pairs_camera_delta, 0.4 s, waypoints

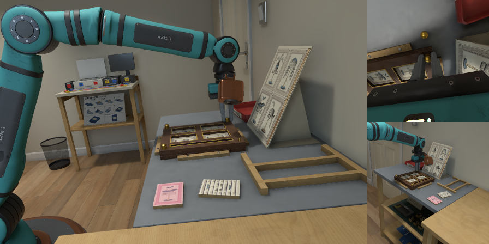R 151 -16 873, 11 95 28, 99 -11 -1, 15. Camera 293, -11 -95 -28

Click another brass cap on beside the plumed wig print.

position x=+1 y=+10 z=+3 rotation rx=+0.0 ry=+0.1 rz=-0.2 grip=-8
